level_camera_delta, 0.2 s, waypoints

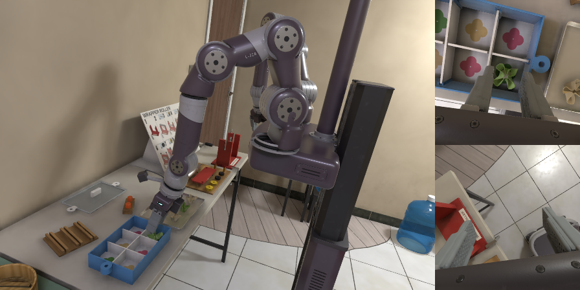R 275 344 1315, 31 89 33, 74 0 -67, 94. L -118 506 701, -29 95 9, 29 0 96, 39. Base. Camera 575, 4 32 95, 99 -13 0

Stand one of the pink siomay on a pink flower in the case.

R500500500 L486479520501500499500 B500500500
